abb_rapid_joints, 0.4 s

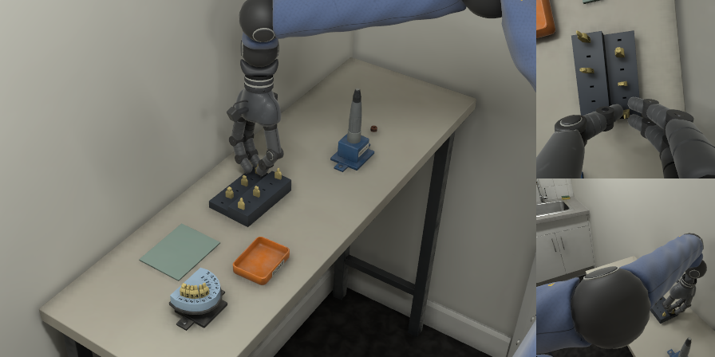R joints 111 22 -121 75 -71 33 141, 905 -138 44, -10 13 -99, 99 4 -10, 7, tips 0 -15 176, 15 13 177, -15 15 178. Torso joints 571. Base. Camera -181 795 1126, 59 -52 -62, -67 -75 0
MoveAbsJ [111.2,22.0,-120.6,75.3,-70.7,33.5,140.9], vmax, fine, tool0;
g_MoveTo 6.8;
Set_thumb [0.0,-15.5,176.2];
Set_index [15.2,12.8,177.0];
Set_middle [-15.2,14.8,178.3];
Set_torso [570.7];
Set_base [0.0,0.0,0.0];

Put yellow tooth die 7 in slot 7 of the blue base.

MoveAbsJ [111.5,22.0,-120.5,75.3,-71.0,33.7,140.9], vmax, fine, tool0;
g_MoveTo 0.0;
Set_thumb [0.0,-12.5,175.2];
Set_index [15.2,12.9,176.9];
Set_middle [-15.2,11.2,177.2];
Set_base [-0.1,0.2,0.0];
